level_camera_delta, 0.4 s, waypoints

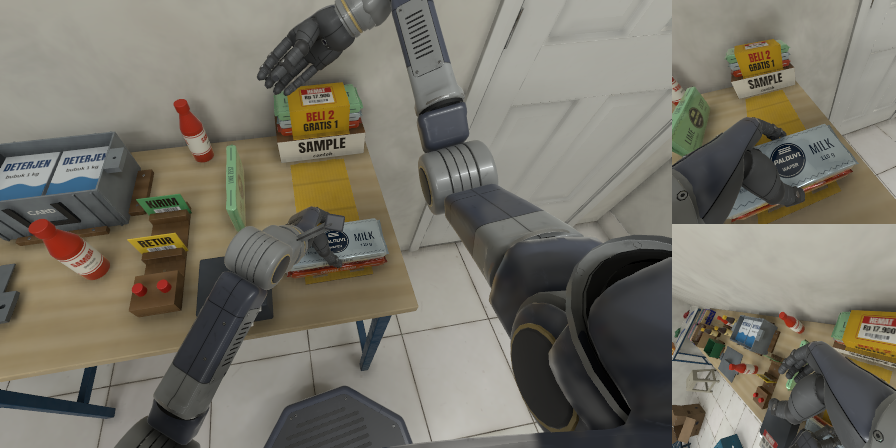R -101 297 488, -63 33 -70, -50 51 70, 39, tips 15 19 125, 21 73 126, 4 73 125, -12 73 121, -27 76 109. L -6 557 332, 49 87 6, 17 -2 -99, 81, tips 15 -2 125, 23 -99 126, 7 -96 125, -10 -42 56, -22 -42 51. Base. Head -18 56. Camera 613, 0 83 56, 100 0 0

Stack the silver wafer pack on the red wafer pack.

R500500501500500500499t500500500i500499500m500500500r500500500l500500500 L501510500499500500485t499491500i500502501m500508500r500499499l500500500 B500500500 E500500
